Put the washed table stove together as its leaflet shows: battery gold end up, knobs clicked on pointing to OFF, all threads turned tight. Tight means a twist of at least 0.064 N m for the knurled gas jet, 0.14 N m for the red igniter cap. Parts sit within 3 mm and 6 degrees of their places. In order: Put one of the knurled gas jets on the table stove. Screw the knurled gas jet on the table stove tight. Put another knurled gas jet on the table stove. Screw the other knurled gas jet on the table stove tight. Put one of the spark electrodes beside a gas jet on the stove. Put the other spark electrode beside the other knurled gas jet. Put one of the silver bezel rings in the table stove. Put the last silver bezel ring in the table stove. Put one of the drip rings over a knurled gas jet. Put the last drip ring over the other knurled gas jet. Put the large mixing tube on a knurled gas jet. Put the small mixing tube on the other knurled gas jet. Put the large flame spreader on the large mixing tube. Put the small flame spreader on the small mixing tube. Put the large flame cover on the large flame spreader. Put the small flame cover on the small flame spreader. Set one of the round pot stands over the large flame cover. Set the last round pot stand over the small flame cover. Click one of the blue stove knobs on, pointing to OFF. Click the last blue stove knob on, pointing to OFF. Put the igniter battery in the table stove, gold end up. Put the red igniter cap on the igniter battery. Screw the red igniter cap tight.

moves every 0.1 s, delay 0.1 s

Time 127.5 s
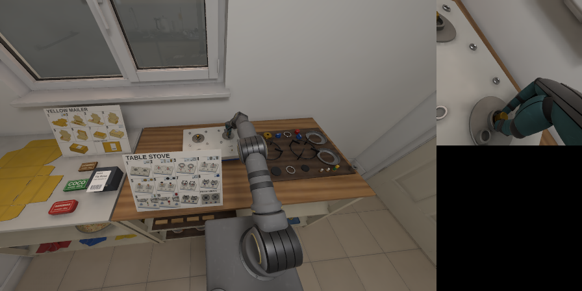C549 R519663426500600500465500594005t513527605i513552606m505537562e530590329 E494549

Rt502515494i503484494m500500497
Rt502516494
Rt501510497i501490496m500500497
Rt501507498i501492497m500500497
hold
Rm500500497
hold
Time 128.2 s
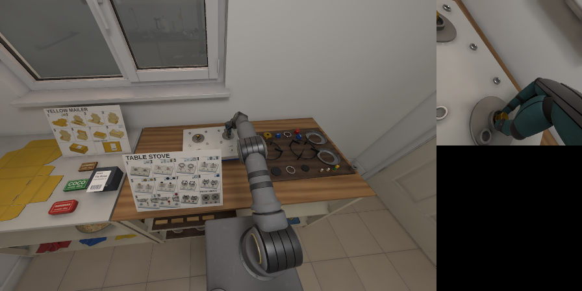C549 R519663426500600499465501594004t513528605i513550605m505537557e530590329 E494549

hold
R501499500t500508498m500500498
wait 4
R501499500501500500500
hold
hold
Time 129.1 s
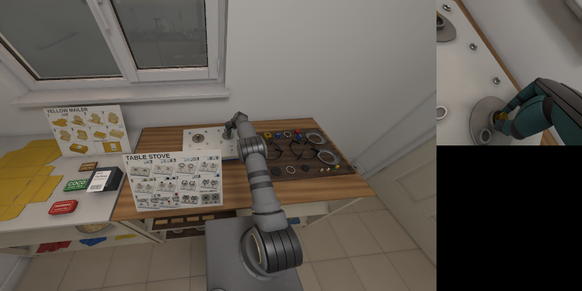C549 R519663426500600500465500594004t513527605i513550605m506537554e530590329 E494549

hold
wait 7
R501499500500500501500
hold
hold
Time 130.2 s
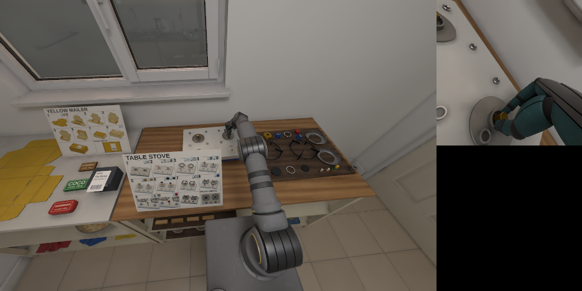C549 R519663426500600500465500594004t513527605i513550605m506537554e531590329 E494549

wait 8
R501499500500500499500
hold
hold
hold
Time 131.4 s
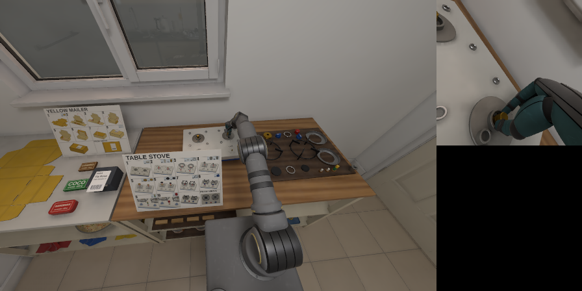C549 R519663426500600500465500594004t513527605i513550605m506537554e530590329 E494549

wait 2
R501499500500503501500
R501499500500506501500
R501499500500508500500
R501499500500509500500
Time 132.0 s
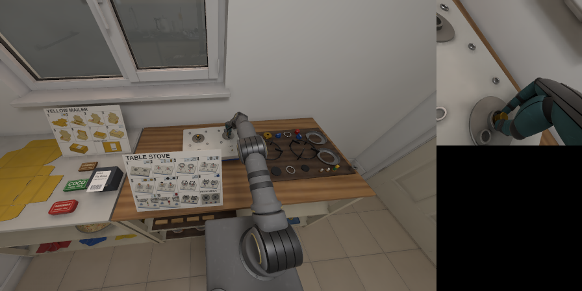C549 R519663426500600500468500595004t513527605i514550605m506537554e530590329 E494549

R500500500500509500500t501509498m500501499
R501499500500510500500
R500499500500510500500
R501499500500510500500
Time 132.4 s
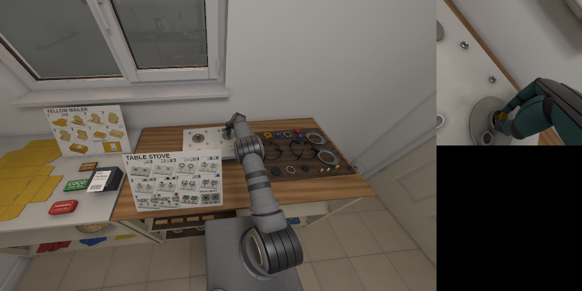C549 R519663426500600500478500598004t512527605i514550605m506538553e527589328 E494549

R500500500500509500500t502510497
R501500500500509500500
R500500500500509500500i501491497
R501499500500509500500t503511496
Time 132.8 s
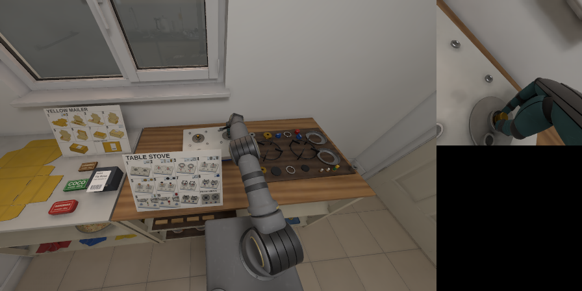C549 R519663426500600500489500599004t512527605i514550605m506538553e523589327 E494549

R501500500500500500500
Rt504511496
R501499500
hold
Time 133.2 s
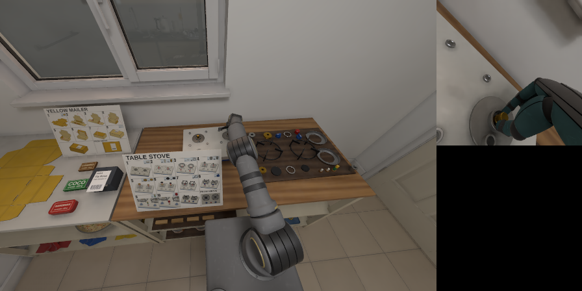C549 R519664426500600500493500600004t511528604i514550605m506538553e523589327 E494549

hold
Rt504510497
Rt502505499i500496499
Rt500499500i500501500
hold
Rt500499500i500502500
Rt500498500i500502500
Rt500497500i500503500
Rt501495500i500505500m500500503
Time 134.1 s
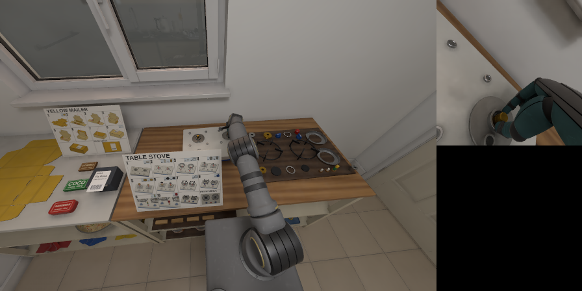C549 R519663426500600500492500600008t511525604i513553605m506538553e523589327 E494549

Rt501497500m500499505
Rt501498500i499503500m500500505
Rm500500505
R501496500m500499504
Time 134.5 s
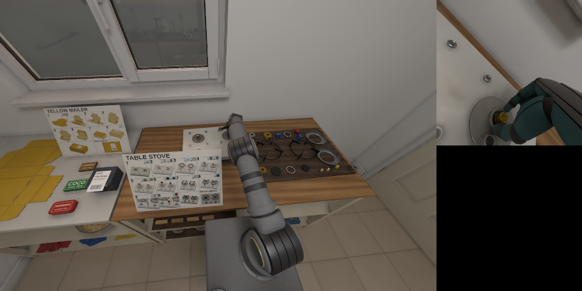C549 R519663426500600500492500600013t512521604i513557605m506537558e523589327 E494549

R501491500
R501486500m500499502
R500485500
R500488500
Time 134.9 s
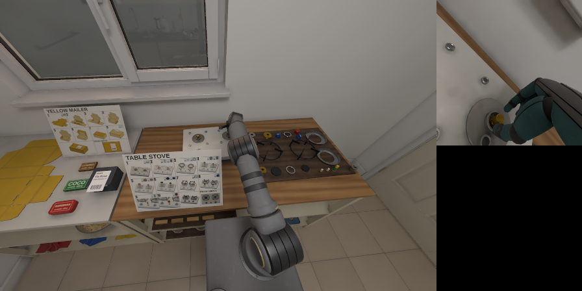C549 R519660426500600500492500600013t512521604i513557605m506536561e523588327 E494549

hold
hold
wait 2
Rt500498500i500502500
Rt500491501i499511501
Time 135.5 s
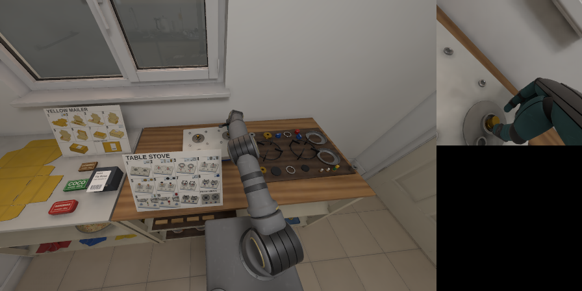C549 R519658427500600500492500600013t512521604i513557605m506536562e523587326 E494549

Rt500480502i499522501
Rt500473500i500526499
Rt501476497i501521497
hold
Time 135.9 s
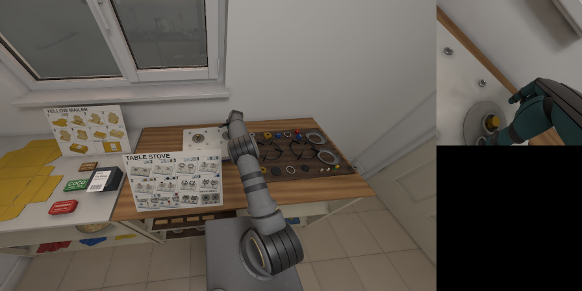C549 R519658427500600500492500600047t512500606i512581606m506536562e523587326 E494549

hold
hold
Rt500499500
R505498498t500509500i500495501
R514495493500501500500t500513497i500490499
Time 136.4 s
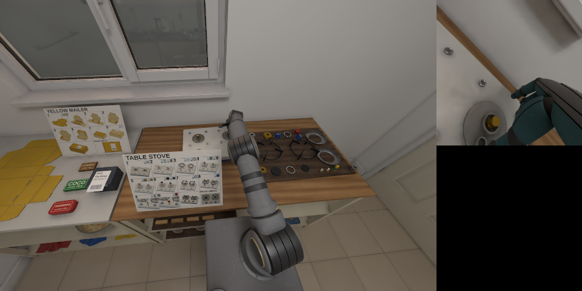C549 R519658427500600500492500600061t513489603i513589604m506536562e523587326 E494549

R528494487500503500500t500516490i500489495
R544495480500504500500t500513487i500488488
R557498474500505500500t500510490i500489488
R564499471500506500500t501511495i501490492
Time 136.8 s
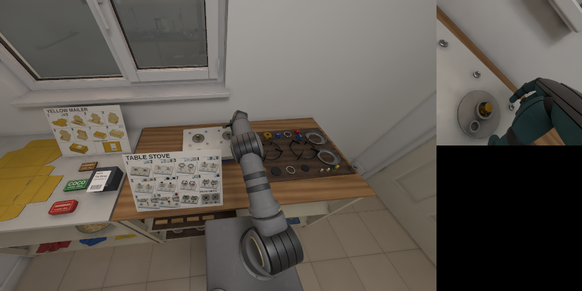C549 R527657423500600500494500600037t513506596i513575600m506536562e525581325 E494549

R565499469501506500500t501510498i501490497
R565499470500506500500t501507499i501490499
R565500470500506500500t501505500i501495500
R565500470500506500500i501495500
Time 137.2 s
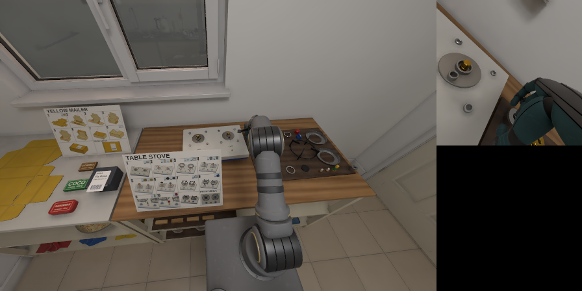C549 R548657413500600501501499600019t513518591i514562592m506536562e537571320 E494549

R565500470500506500500t500501500
R565499470500506500500t500501500e534490485
R565500470500506500500t500502500i500499500e533493485
R565500470500506500500t500501499i500497499e532495485
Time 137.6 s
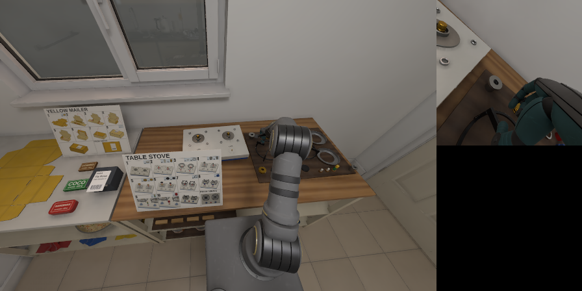C549 R570657403500600502508498600014t514520591i515557592m506536562e549566315 E494549

R565500470500505500500i499500500e532497485
R565500470500505500500t500501500
R565500470501506499500i500501500
R564500470501506500500
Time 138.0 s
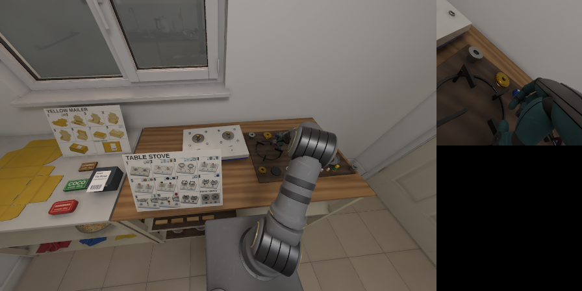C549 R592657393500600502514498599012t514522590i514556592m506536562e560565310 E494549

R565500470501506500500
R565500470500506500500
R565500470500506499500
R564499470500506499500
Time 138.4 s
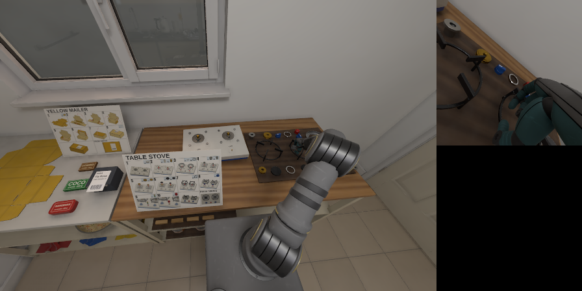C549 R611657384500600503520497598012t514522591i514557591m506536562e570566306 E494549

R564499471501506500500
R564499471501506500500
R563503471501506500500
R558509473500506499500
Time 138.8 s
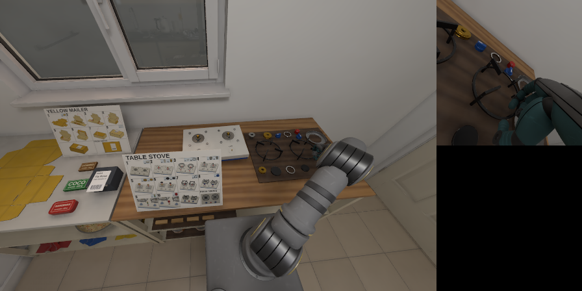C549 R636657373501600503528497596011t514522591i514557591m506536562e579571303 E494549

R547516478500505499500
R530520487
R514518494
R504511499
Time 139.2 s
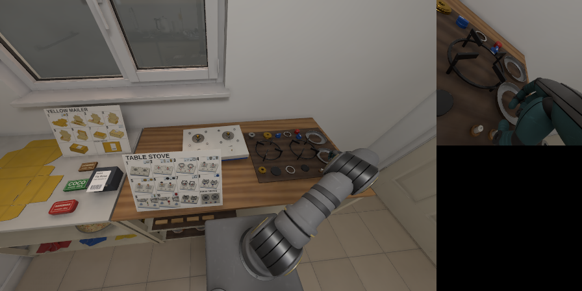C549 R652660365501600503533496594011t514522591i514557591m506536562e587580301 E494549

hold
hold
hold
hold
R496511501
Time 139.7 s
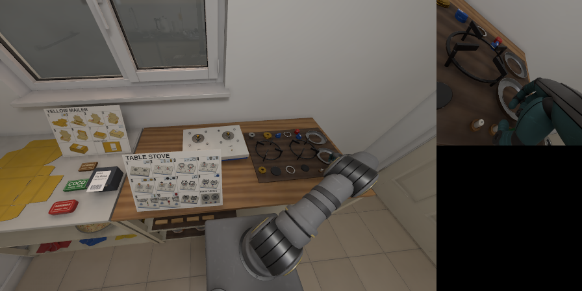C549 R654664365501600504534496594011t514522591i514557591m506536562e588582301 E494549

R494524502
R494536502
R496539502e507522505
R498534501
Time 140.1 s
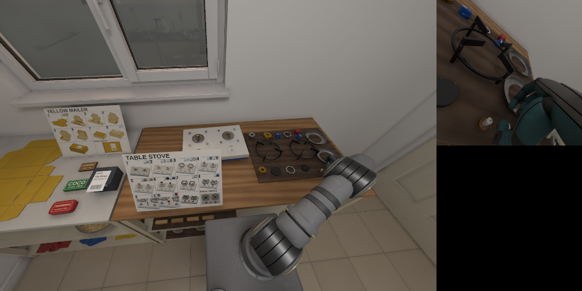C549 R653669365501600504534496594011t514522591i514557591m506536562e589585301 E494549

R498525501
R499513500
R500505500
R500501500
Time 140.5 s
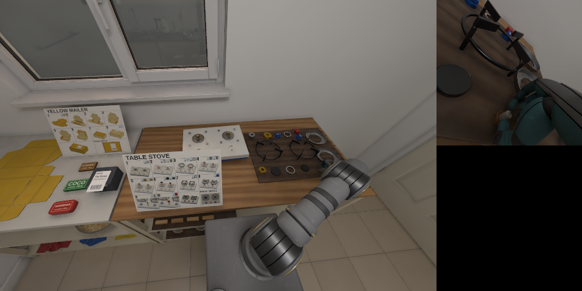C549 R652680365501600504534496594012t514522591i514557591m506536562e591591302 E494549

hold
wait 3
R499500501t500503499i500498500
Rt501505500i501495501
hold
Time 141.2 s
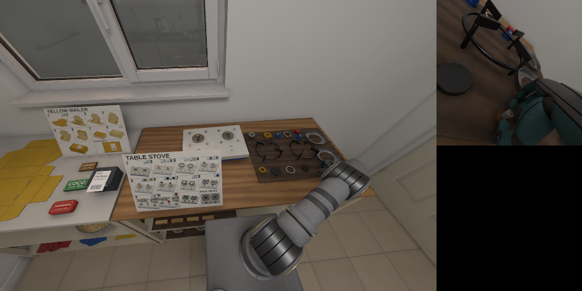C549 R652680365502600504534496594010t514524591i514556591m506536562e591591302 E494549

Ri500495500
Ri500494500
Rt500501500
Rt500502500i501495500
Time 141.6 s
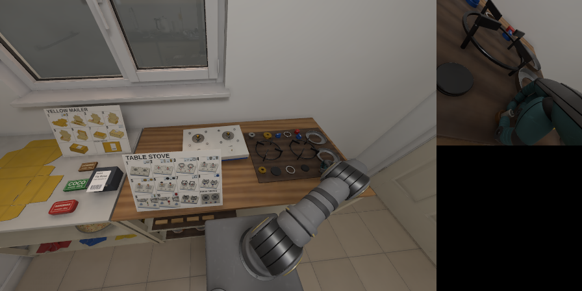C549 R652680365502600504534496594003t515527591i515549592m506536562e591591302 E494549

Rt499498499i500498499
Rt500501498i501497498
Rt500503497i501496497m500500498
Rt501505498i501496498m500500497
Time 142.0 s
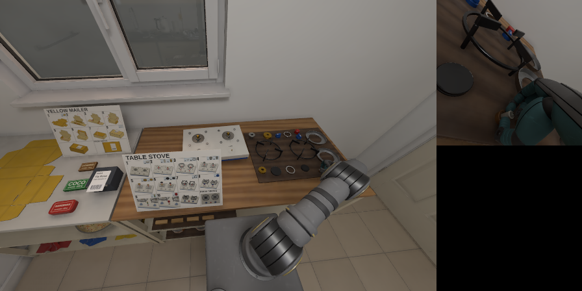C549 R652680365502600504534496594002t515527590i516547591m506536562e591591302 E494549

R500499500t501505498i501495498
Rm500500497
Rm500500497
hold
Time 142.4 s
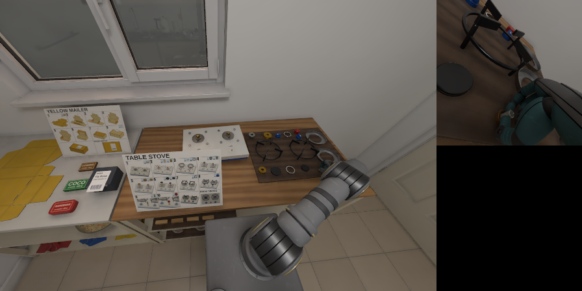C549 R652680365502600504534496594001t515528590i516546592m506536558e591591302 E494549

Rm500500497
Ri500495497
hold
Rm500501498
hold
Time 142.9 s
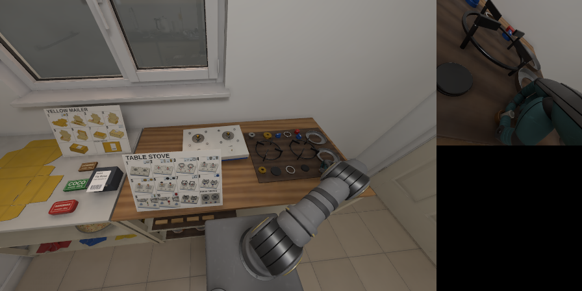C549 R652680365502600504534496594001t515528590i516546592m506536555e591591302 E494549

R499498500
R499487500
R499474500
R499455500
R496443501
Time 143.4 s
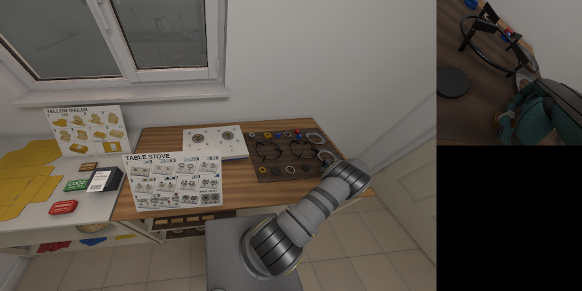C549 R652677365502600504534496594001t515528590i516546591m506537553e590589302 E494549

R482441505500497500500
R465450509500494501500
R448468514500490501500
R438484517500488501500
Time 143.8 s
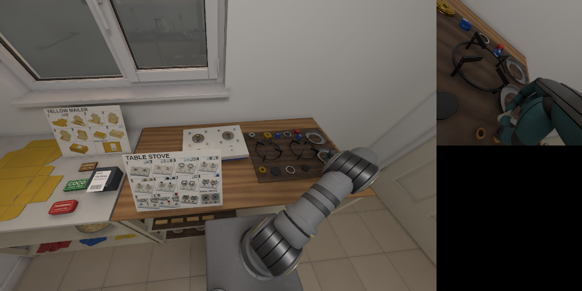C549 R649661366502600504532496595001t515528590i516546591m506537553e584576301 E494549

R432495518499487500500
R430499519500488500500
R430500519500488500500
R431500519500488501500
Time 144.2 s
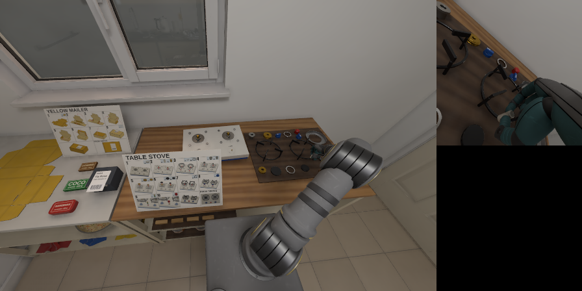C549 R629655371501600504520496598001t515528590i516546591m506537553e576566300 E494549

R431500518499487501500
R431500518499487501500
R431500518500487500500
R431499519500487500500
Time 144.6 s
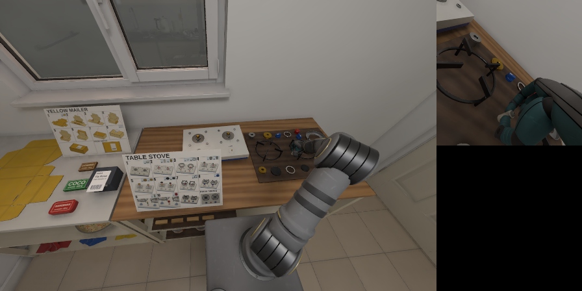C549 R605655378500600504505496600001t515528590i516546591m506537553e569561299 E494549

R431500518500488500500
R431500518500488501500
R431500518500488501500e479497510
R431499519500487501500
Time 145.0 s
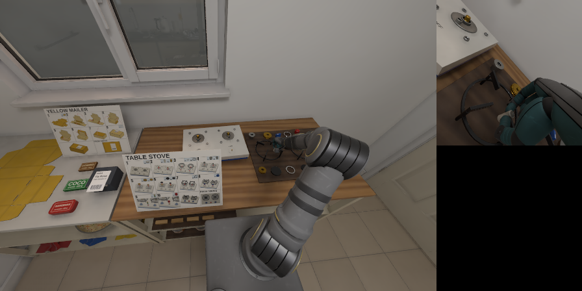C549 R579655384500600504489496599001t515528590i516546591m506537553e564558301 E494549

R432499519500487500500
R432499519500487500500
R432500518500488500500
R431499518500488501500
